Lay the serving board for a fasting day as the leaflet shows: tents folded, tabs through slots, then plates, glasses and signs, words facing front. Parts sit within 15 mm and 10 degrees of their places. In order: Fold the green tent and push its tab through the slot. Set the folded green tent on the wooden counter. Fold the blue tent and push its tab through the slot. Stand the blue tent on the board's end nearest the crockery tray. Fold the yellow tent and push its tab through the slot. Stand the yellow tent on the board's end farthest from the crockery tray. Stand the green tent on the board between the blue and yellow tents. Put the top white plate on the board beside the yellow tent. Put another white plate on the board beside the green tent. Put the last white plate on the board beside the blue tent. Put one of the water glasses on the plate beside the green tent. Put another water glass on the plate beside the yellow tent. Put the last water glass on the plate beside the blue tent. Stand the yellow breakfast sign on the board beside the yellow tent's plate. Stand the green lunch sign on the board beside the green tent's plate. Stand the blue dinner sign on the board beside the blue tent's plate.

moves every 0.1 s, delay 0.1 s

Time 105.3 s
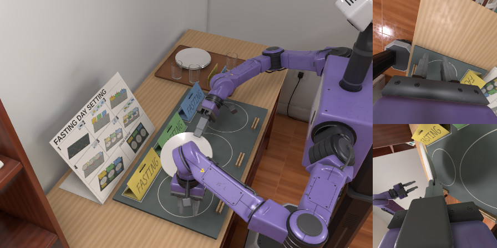C543 R510735483456552427527585545004e595714579 L502733403501599489403503525032e567685356

R495534454499492501500e484517460
R496533468499494501500e491517469
R498532481e497516478
R499530492e501515486
R500528498499500499510e504513492
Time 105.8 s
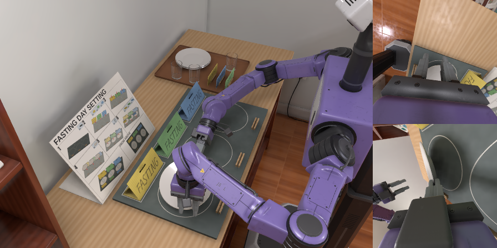C543 R508750463465552422520586548004e588721564 L502733403501599489403503525032e567685356

R501525501e505513495
R501524502
R501521503500500500500
R501518502
R501513502
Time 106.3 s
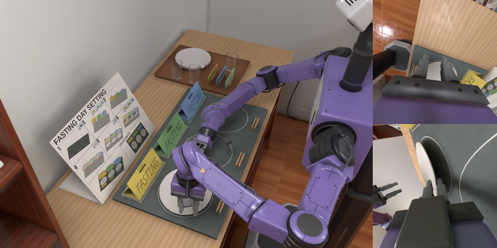C543 R508760463466552421521586547014e589725561 L502733403501599489403503525032e567685356

R501509501500500500504
R501505501
hold
hold
hold
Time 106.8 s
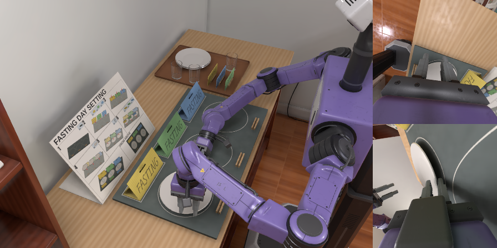C543 R508764463466552421521586547018e590727560 L502733403501599489403503525032e567685356

hold
R501499503
R503497507
R506491513
R508482520
R509470529500502500500
R510460537500504500500
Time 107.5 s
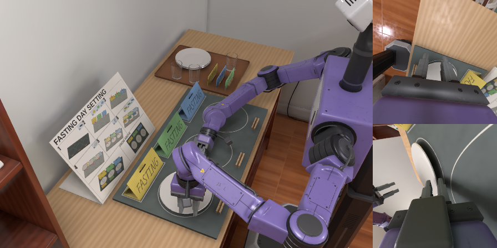C543 R509762466466552422521586547018e592726564 L502733403501599489403503525032e567685356

R510453545500506500500
R509450551500508499496
R508450556501509499500
R508452560501510499500e528477541
R508458563501511499500
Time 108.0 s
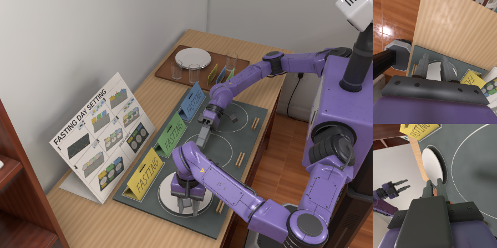C543 R513746482460552424524586546014e598718581 L502733403501599489403503525032e567685356

R509466567500512499500
R509477571500513498500
R509485574500514498500
R509491577500514498500
R510494578501514499500
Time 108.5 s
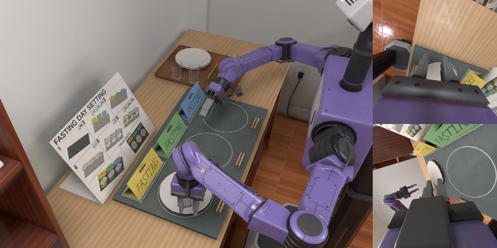C543 R517731510448553433534585541014e614710596 L502733403501599489403503525032e567685356

R510496579501514499500e551488522
R511497579501515499500e550487518
R510498580501515499500e548487514
R511498580501515498500e545485511
R510497580501514498500
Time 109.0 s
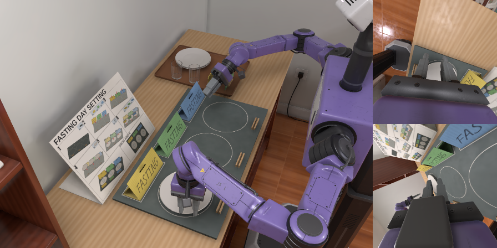C543 R522730541437555445542584535014e634705604 L502733403501599489403503525032e567685356

R510499580501514499500
R511500579501514499500
R511502580501515499500
R511502579501515499500
R511503580500515499500
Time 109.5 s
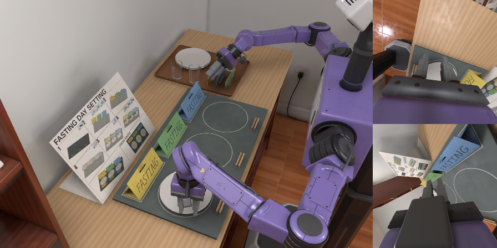C543 R526729570429556458549583527014e649698606 L502733403501599489403503525032e567685356

R511504580500515499500
R511504580501515499500
R512504580501515499500
R512504579501515499500
R512507578501514499500
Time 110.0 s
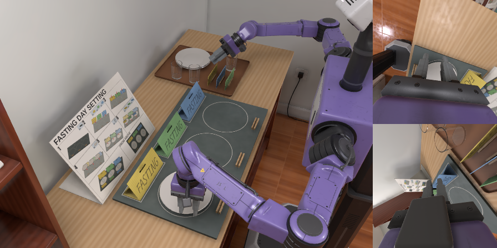C543 R531731604422558475555582516014e657694606 L502733403501599489403503525032e567685356

R511513576501514498500
R511522572501513498500
R510532568501513499500e491512500
R510541564501512499500e487518500
R510547560501512499500e486519499
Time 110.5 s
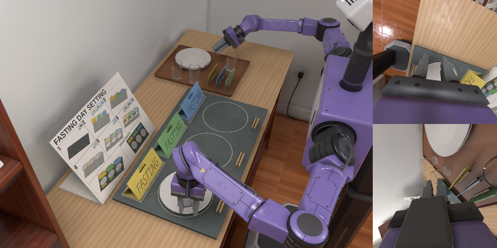C543 R536736634420559490559581506014e656695606 L502733403501599489403503525032e567685356

R509548555501511499500e483520498
R508544548501510499500
R506534536
R504523524501505500500
R502515514
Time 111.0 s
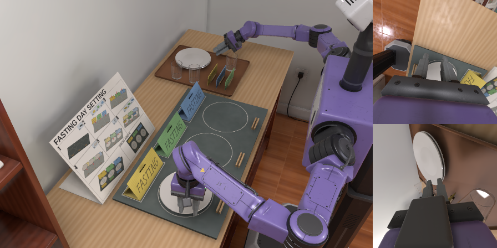C543 R540753655420560501560580498014e650702606 L502733403501599489403503525032e567685356

hold
R497508504500501501500
hold
hold
hold
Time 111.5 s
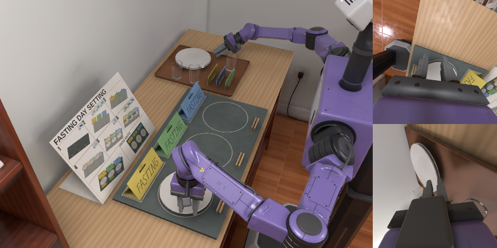C543 R540757659420560503560580497014e647704605 L502733403501599489403503525032e567685356

hold
hold
hold
hold
hold
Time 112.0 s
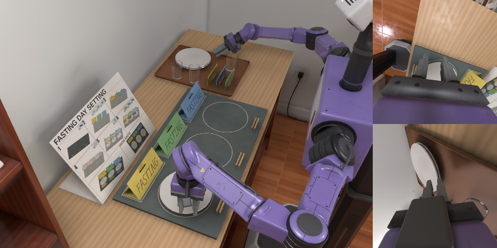C543 R540757659420560504560580497014e647704605 L502733403501599489403503525032e567685356

hold
R498504500
R495508500
R490514500
R486518500
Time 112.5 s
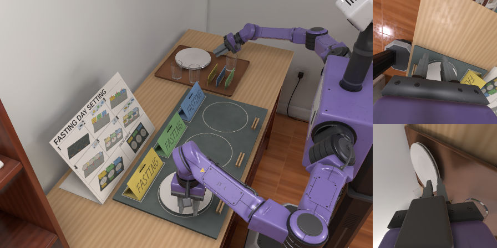C543 R540758659420560503560580497014e647705605 L502733403501599489403503525032e567685356

R485516500
R486511500
R489505500
R492501500
hold
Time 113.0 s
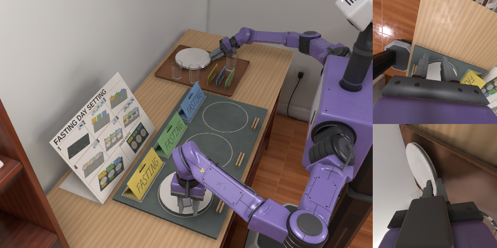C543 R535763659420560503560580497014e640709604 L502733403501599489403503525032e567685356

R498497500
R499497500
hold
hold
hold
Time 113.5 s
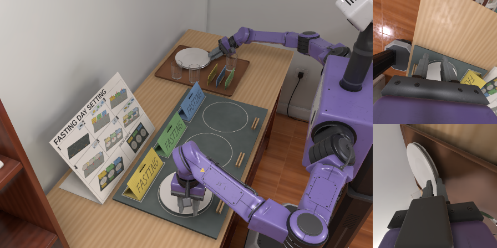C543 R533763659420560503560580497014e639709604 L502733403501599489403503525032e567685356

R500499500500500500486
hold
hold
hold
R501500500
R504500500
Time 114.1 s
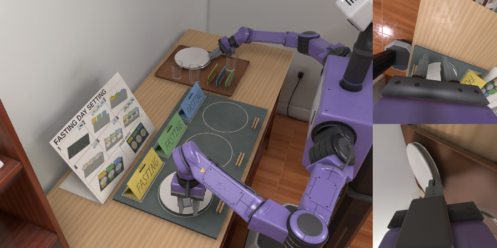C543 R533762659420560504560580497004e639708604 L502733403501599489403503525032e567685356

R508500500
R513500499
R514500499
R513500500
R509500500
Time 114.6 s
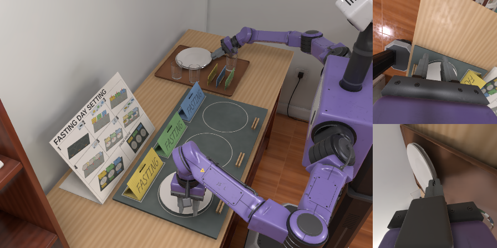C543 R537762659420560504560580497004e642708604 L502733403501599489403503525032e567685356

R506500500
R503501500500500500518
hold
hold
hold
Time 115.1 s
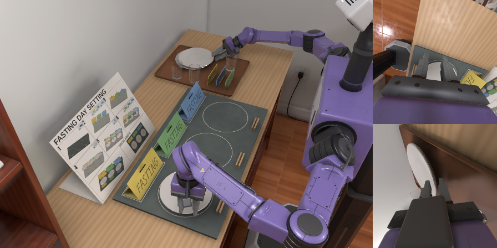C543 R539763659420560503560580497022e644707605 L502733403501599489403503525032e567685356

R499500500
R497500500
R495500500
R491501500
R490502500
R491502500
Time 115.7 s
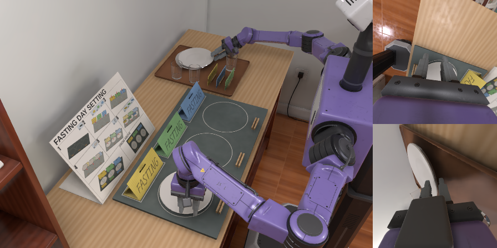C543 R538763659420560503560580497022e643708604 L502733403501599489403503525032e567685356

R494500500
R497497500
R499493500
R500488500
R501483500501500500478
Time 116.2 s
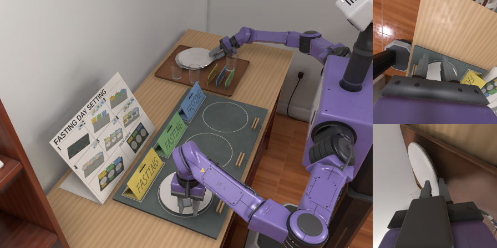C543 R535763659420560503560580497022e640708604 L502733403501599489403503525032e567685356

R502479500501500501500
R503476500500500503500
R505474500500500504500
R505470499500500504500
R506466500500500504500
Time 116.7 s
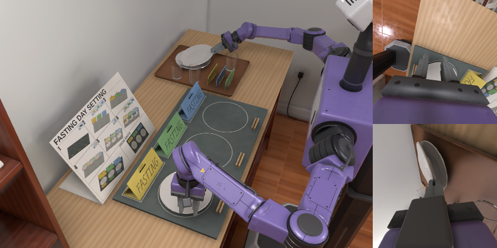C543 R536753659418557504557582497004e644705605 L502733403501599489403503525032e567685356

R504466499500500504500
R503471499500500505500
R502479499
R501488500
R501493500
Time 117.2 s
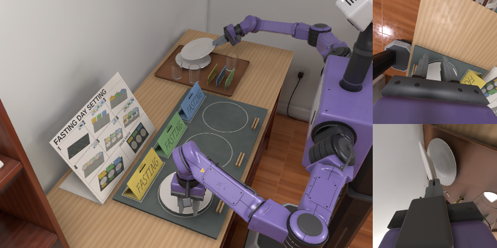C543 R538743659416554504554584497003e649701606 L502733403501599489403503525032e567685356

R500496500500500502500
hold
hold
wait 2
R500495495500499501500
R500489490500498501500
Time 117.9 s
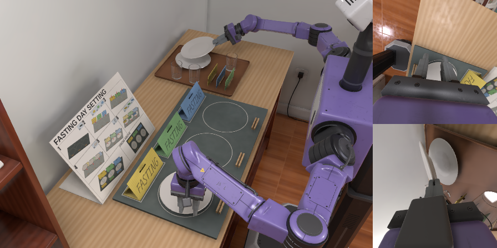C543 R538742659416553504553585497003e650700606 L502733403501599489403503525032e567685356

R500478479500496502500
R500468469500494502500
R500458459500493501500
R500453450500491501500
R499454443500490501500
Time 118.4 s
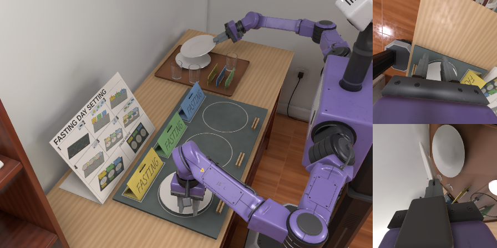C543 R537734651415553500553585500003e655696606 L502733403501599489403503525032e567685356

R499460437500488501500
R499470431500487501500
R499480427499486501500
R499488424499486502500
R499492421499485502500
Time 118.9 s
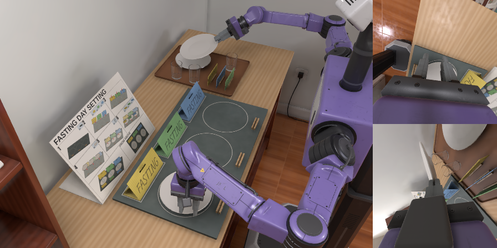C543 R536719626416553487552585509003e662690605 L502733403501599489403503525032e567685356

R500494420500485502500
R500495419500485501500
R500496420500485501500
R500496420499485501500
R500498420499485501500
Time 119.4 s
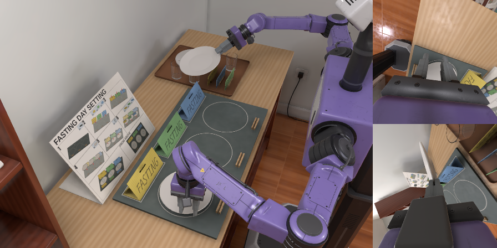C543 R536717595420552471549585519003e663689605 L502733403501599489403503525032e567685356

R500500420499485501500e483512503 Le500500499
R500502421500485501500
R501503421499485501500
R501503421499486501500
R501504422499486501500
